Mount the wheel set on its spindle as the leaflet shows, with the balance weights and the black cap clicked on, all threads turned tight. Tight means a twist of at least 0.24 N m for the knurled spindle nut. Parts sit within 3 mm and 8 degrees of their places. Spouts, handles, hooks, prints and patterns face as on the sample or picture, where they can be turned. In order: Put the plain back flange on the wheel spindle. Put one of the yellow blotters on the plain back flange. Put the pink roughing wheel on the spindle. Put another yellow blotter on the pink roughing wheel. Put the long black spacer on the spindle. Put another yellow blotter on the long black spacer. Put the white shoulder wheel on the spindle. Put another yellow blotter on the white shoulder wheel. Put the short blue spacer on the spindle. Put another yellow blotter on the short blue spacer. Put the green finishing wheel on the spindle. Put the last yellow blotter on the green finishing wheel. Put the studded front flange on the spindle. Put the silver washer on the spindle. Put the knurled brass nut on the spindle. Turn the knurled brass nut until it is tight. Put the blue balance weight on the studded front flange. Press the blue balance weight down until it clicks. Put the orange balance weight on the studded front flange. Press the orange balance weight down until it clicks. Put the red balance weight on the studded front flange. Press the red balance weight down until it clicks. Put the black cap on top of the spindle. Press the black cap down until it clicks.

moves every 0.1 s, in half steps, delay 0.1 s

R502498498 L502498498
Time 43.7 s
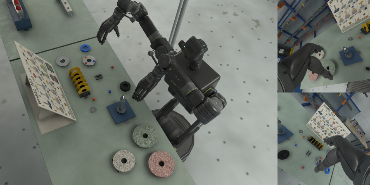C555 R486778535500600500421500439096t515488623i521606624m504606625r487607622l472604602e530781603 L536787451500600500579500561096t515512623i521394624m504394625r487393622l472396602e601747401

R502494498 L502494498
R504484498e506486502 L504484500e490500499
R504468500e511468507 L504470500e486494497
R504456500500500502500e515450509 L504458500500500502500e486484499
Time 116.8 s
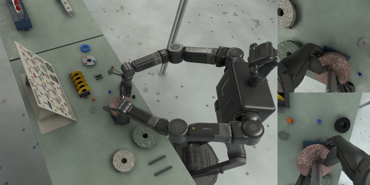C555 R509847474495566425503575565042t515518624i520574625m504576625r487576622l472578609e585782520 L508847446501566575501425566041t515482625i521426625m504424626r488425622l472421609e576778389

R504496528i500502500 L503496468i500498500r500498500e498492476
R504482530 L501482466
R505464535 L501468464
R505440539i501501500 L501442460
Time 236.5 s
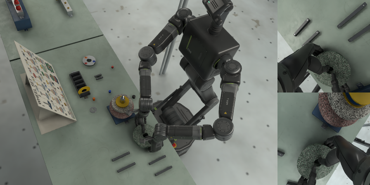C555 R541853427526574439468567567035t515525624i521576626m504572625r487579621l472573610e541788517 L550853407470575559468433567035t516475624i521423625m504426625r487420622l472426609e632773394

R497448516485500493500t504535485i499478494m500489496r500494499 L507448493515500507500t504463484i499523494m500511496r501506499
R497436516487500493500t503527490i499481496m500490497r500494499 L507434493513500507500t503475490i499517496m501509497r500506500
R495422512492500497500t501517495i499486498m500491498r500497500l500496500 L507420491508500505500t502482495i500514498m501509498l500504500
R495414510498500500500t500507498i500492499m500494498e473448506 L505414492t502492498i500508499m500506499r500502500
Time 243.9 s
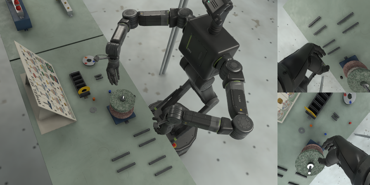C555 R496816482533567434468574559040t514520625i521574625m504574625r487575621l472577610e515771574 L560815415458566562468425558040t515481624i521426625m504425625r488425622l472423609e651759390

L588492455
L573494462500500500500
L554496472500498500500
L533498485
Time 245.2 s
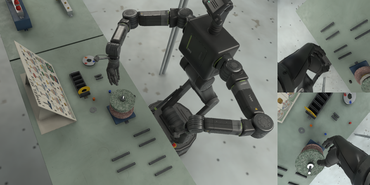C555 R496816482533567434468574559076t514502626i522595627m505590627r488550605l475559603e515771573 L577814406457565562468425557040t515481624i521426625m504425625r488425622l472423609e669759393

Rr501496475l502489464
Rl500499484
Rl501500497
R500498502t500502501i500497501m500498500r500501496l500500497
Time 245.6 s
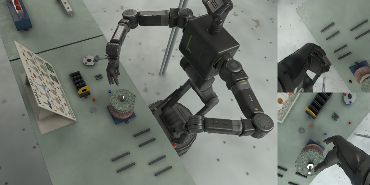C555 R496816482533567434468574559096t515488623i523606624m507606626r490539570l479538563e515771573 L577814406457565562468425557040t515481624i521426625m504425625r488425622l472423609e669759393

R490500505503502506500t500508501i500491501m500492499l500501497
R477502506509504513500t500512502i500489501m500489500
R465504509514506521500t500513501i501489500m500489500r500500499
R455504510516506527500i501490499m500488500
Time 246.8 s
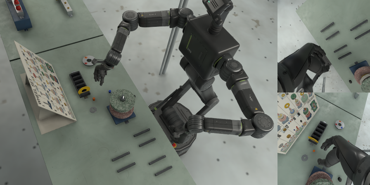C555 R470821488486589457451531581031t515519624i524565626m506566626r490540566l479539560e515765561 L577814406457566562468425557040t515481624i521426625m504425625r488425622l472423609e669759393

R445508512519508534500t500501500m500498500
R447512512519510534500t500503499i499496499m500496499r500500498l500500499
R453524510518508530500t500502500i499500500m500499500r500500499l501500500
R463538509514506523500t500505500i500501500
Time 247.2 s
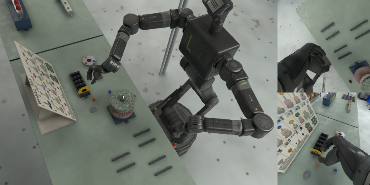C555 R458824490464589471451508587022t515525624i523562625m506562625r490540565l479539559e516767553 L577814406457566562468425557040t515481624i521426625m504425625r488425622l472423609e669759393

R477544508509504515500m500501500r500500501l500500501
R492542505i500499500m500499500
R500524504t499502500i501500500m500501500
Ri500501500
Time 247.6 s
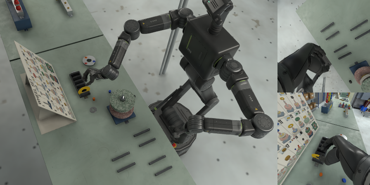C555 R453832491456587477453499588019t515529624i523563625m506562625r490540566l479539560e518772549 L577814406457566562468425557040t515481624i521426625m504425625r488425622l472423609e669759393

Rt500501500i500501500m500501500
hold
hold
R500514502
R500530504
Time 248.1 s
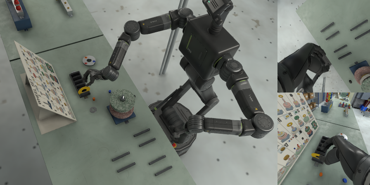C555 R453833491456587477453499588018t515530624i524564625m506564625r490540566l479539560e518772549 L577814406457565562468425557040t515481624i521426625m504425625r488425622l472423609e669759393

R500542504498500500500e507518491
R500538504
R500532502
R502526504
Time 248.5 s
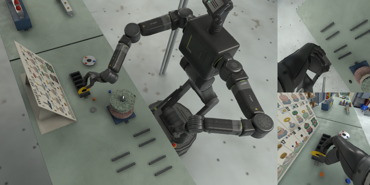C555 R453841491456587476453500588018t515530624i524564625m506564625r490540566l479539560e519776547 L577814406457566562468425557040t515481624i521426625m504425625r488425622l472423609e669759393

R502514504
R502504502
hold
R502498502
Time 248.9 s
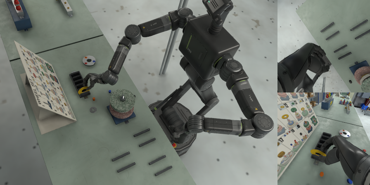C555 R453843491456587476453500588018t515530624i524564625m506564625r490540566l479539560e520777547 L577814406457565562468425557040t515481624i521426625m504425625r488425622l472423609e669759393

hold
Rt500505500i500495500m500495500
hold
Rt500505500i500495500m500495500
Rt500504500i500495500m500494500
Rt500504500i500495500m500495500
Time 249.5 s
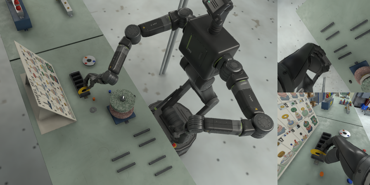C555 R453843491456587476453500588008t515535624i524558626m506558626r490540566l479539560e520777547 L577814406457565562468425557040t515481624i521426625m504425625r488425622l472423609e669759393

Rt500504500i500494500m500494500
Rt500504500i500495500m500495500
Rt500502500i500497500m500499500
Rt500505498i499498499m500498498r500500499l500500499
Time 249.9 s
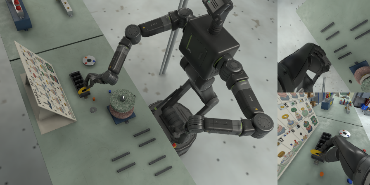C555 R453843491456587476453500588000t515538625i524553626m507553626r490540566l479539560e520777547 L577814406457565562468425557040t515481624i521426625m504425625r488425622l472423609e669759393

Rt501510496i499497498m499496497r500500497l501500497
hold
Ri499495498m499495498r500500497l501501497
Rr500500497l501500497
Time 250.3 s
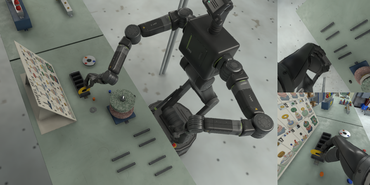C555 R453843491456587476453500588000t515540624i524553625m506553625r490540563l479539557e520777547 L577814406457565562468425557040t515481624i521426625m504425625r488425622l472423609e669759393

Rr500500497l500500498
Rr500500497l500500498
R502494502
R502478502r500501497l500501498
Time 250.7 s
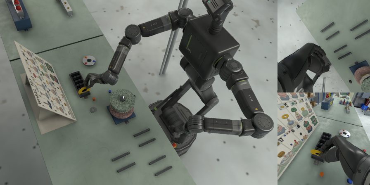C555 R453843491456587476453500588000t515539624i524552625m506552625r490540560l479540554e520777547 L577814406457565562468425557040t515481624i521426625m504425625r488425622l472423609e669759393

R502458504
R509440509
R521430516r499501498l500501498e483458533
R534424521e482456543
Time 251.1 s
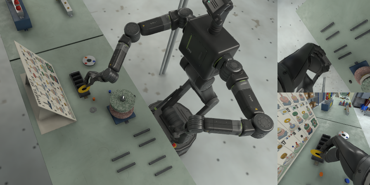C555 R455835492456587476453500588000t515539624i524552625m506552625r490541558l479541553e517772551 L577814406457565562468425557040t515481624i521426625m504425625r488425622l472423609e669759393

R540422523e484452543
R543430520493498493500r500502499
R541440511487496487500
R538458503480492478500
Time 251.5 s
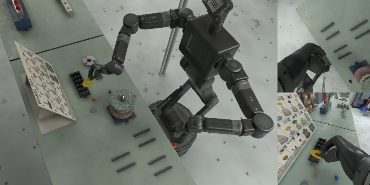C555 R462821495458587473452504588000t515539624i524552625m506552625r490542556l478542551e514764561 L577814406457565562468425557040t515481624i521426625m504425625r488425622l472423609e669759393

R535474495476490474500
R531484492472490472500
R531486490470490471500
R531486492470490471500
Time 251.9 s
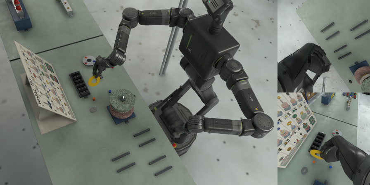C555 R470816493475587457449526582000t515539624i524552625m506552625r490543556l478542551e514764570 L577814406457565562468425557040t515481624i521426625m504425625r488425622l472423609e669759393

R531486492472490472500
R531488492472490472500
R531488490472488472500e503502536
R531488490470488471500e503504534
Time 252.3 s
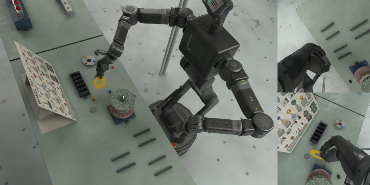C555 R476813490495580440452551571000t515539624i524552625m506552625r490543556l478542551e514765577 L577814406457565562468425557040t515481624i521426625m504425625r488425622l472423609e669759393

R531486490472490472500e504514526
R531488490472490470500e506520527
R531488490472490472500
R531490490470488471500
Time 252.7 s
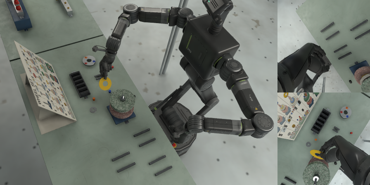C555 R483811487514566426459572557000t515539624i524552625m506552625r490543556l478542551e515768582 L577814406457565562468425557040t515481624i521426625m504425625r488425622l472423609e669759393

R531492490470488471500
R531496490472490472500
R531496490472490472500
R531500489470490471500
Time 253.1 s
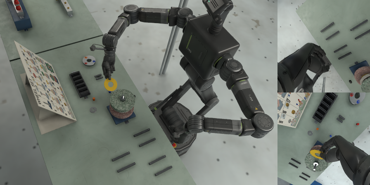C555 R490809484531547417471588539000t515539624i524552625m506552625r490543556l478542551e517773586 L577814406457566562468425557040t515481624i521426625m504425625r488425622l472423609e669759393

R531502489470490471500
R536504483472490472500
R538504473474490474500
R542508455481492482500
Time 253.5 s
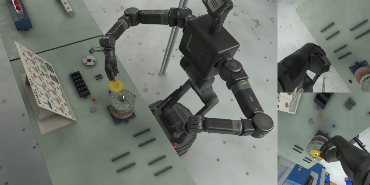C555 R496808481543523413487597520000t515539624i524552625m506552625r490543556l478542551e519780586 L577814406457566562468425557040t515481624i521426625m504425625r488425622l472423609e669759393

R541510443489496489500
R534506447e497508466
R527506460
R516502479 L502496502
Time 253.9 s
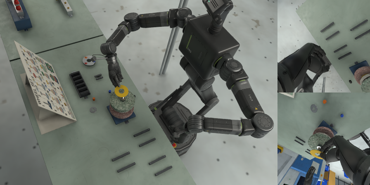C555 R504810471547514413494599512000t515539624i524552625m506552625r490543556l478542551e518783580 L577814405457566562468425557040t515481624i521426625m504425625r488425622l472423609e668759393

hold
hold
hold
hold
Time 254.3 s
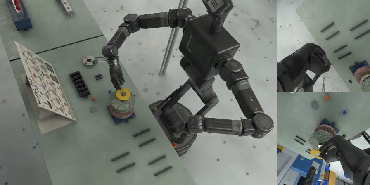C555 R505811469547514413494599512000t515539624i524552625m506552625r490543556l478542551e518784579 L577814406457566562468425557040t515481624i521426625m504425625r488425622l472423609e669759393

R500498502504500504500
R500500502505500506500
R502500502509498507500t500509498
R502504504511498507500
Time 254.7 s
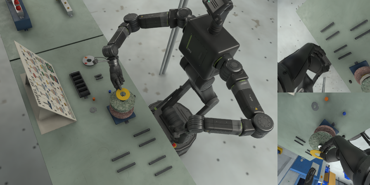C555 R505811469546517413491598515000t515539624i524552625m506552625r490543556l478542551e518782578 L577814405457565562468425557040t515481624i521426625m504425625r488425622l472423609e669759393

R502504502515500509500
R502506500515500509500
R502506500517500509500
R502506502517500509500
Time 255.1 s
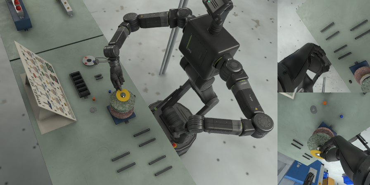C555 R505813469546529416485596525000t515540625i524552625m506552626r490543556l478542551e517779576 L577814405457566562468425557040t515481624i521426625m504425625r488425622l472423609e669759393

R502504500517500509500
R504506498517500509500
R502504498517500511500
R504504500517500509500
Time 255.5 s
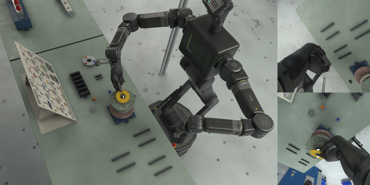C555 R505815468543542420479591536000t515540625i524552625m506552626r490543556l478542551e516776572 L577814405457566562468425557040t515481624i521426625m504425625r488425622l472423609e669759393

R504504498517500509500
R502506500517500509500
R502504500517500509500
R500506502517500509500
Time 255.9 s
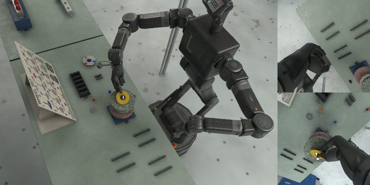C555 R505817468540554426473584546000t515540625i524552625m506552626r490543556l478542551e515773567 L577814405457566562468425557040t515481624i521426625m504425625r488425622l472423609e669759393

R500504504517500509500
R500506504519500512500
R502506504517500509500
R502506504517500509500e500480476
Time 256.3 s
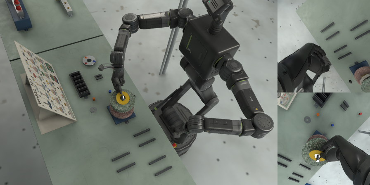C555 R505818468536565433468576556000t515540625i524552625m506553626r490543556l478542551e515770562 L577814405457566562468425557040t515481624i521426625m504425625r488425622l472423609e669759393

R502504504517500509500
R500502502517500509500
R500504502515500509500
R500504502511500507500
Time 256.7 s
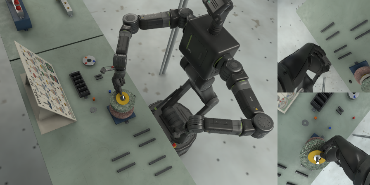C555 R505820468532574441463567564000t515540625i524553626m506553626r490543556l478542551e515767557 L577814405457565562468425557040t515481624i521426625m504425625r488425622l472423609e669759393

hold
hold
hold
R500498506t501506498i498495498m500495497
R499498510t500502499i499498499m500498499
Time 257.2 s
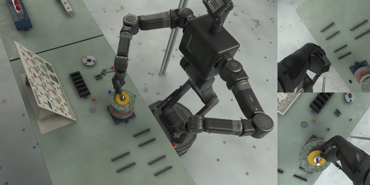C555 R505821468530577444462564567000t515539625i524554626m506554626r490543556l478542551e516767556 L577814405457565562468425557040t515481624i521426625m504425625r488425622l472423609e668759393

R497496512t500499500i500501500m500501500
R495496514i501502500m500502500
R493494517t500499500i500502500m500502500
R490492521t500498500i500503500m500503500
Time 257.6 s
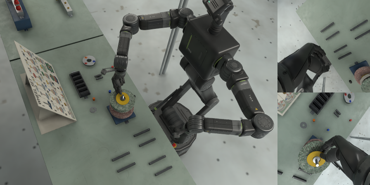C555 R504820470530577444462564567002t514538625i524555626m506555626r490543556l478542551e515767558 L577814406457565562468425557040t515481624i521426625m504425625r488425622l472423609e668759393

R488486527t500495500i500506500m500506500r500499502l501498503
R485480533i500505500m500505499r500498506l500498505
R481468539t501498500i500503500m500503499r500498505l500499504
R481458541r500497504l500500502
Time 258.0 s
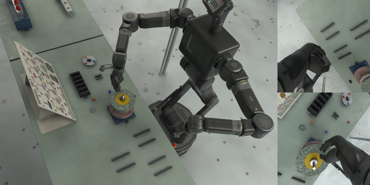C555 R501818475530577444462564567012t514533625i524561626m506561626r490541560l478540555e514765563 L577814405457565562468425557040t515481624i521426625m504425625r488425622l472423609e669759393

R483458537r500498503l501500502
R488468529r500499503
R493482517l500500502
Ri500499500m500499500r500500502l500500502
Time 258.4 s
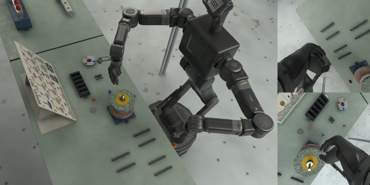C555 R498811482530577444462564567013t515533625i524561626m506561625r490539564l479540557e514763568 L577814406457565562468425557040t515481624i521426625m504425625r488425622l472423609e669759393

Rr500501501
Rr500501501
Rr500501501l500500501
R497500510500496502500t500496500i500505500m500505500
R490504519502490506500t500490500i500510500m500510500
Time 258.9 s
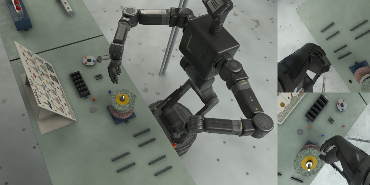C555 R498811482530577444462564567012t515533625i524560626m506560625r490540566l478540559e514762568 L577814405457565562468425557040t515481624i521426625m504425625r488425622l472423609e669759393

R481510535501480510500t500485500i500515500m500515500
R472516546501472512500t500483500i500517500m500517500e499496534
R465520555501466514500t500482500i500517500m500517500
R463520559503462516500t500482500i500517500m500517500
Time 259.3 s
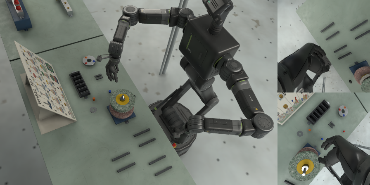C555 R494813488533580449448560561047t515516625i524578626m506578626r490540566l478540559e514762575 L577814405457565562468425557040t515481624i521426625m504425625r488425622l472423609e669759393

R465520561503462518500t500482500i500517500m500517500
R463520561503460518500t500482498i500517499m500517499
R463520561501460518500t500486498i499511499m500514500
R465520559501462518500i499507498
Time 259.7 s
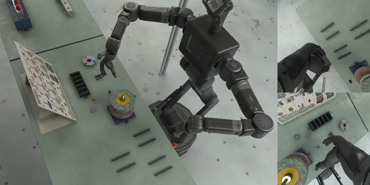C555 R486818500535584460427552545093t515493624i524601625m506600625r490540566l478540559e515764585 L577814406457565562468425557040t515481624i521426625m504425625r488425622l472423609e669759393

R465522561503462518500i500503499
R465520559503462518500e512500547
R463520559503462516500e514498547
R465520559501462516500
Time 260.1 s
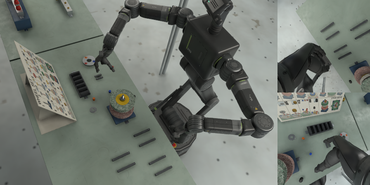C555 R479822512534589470412542524096t515487623i524604625m506606626r490540566l478540559e518764594 L577814406457566562468425557040t515481624i521426625m504425625r488425622l472423609e669758393

R465522561503462518500
R467520559503462518500
R465520559503460518500
R465520559501460518500
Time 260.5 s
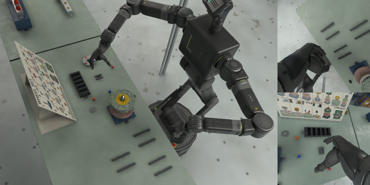C555 R471827524530593480405531500096t515487623i524604625m506606626r490540566l478540559e521766603 L577814406457566562468425557040t515481624i521426625m504425625r488425622l472423609e668759393

R465520561501462518500
R467520559501462518500
R467520561503462518500
R467520559503462518500
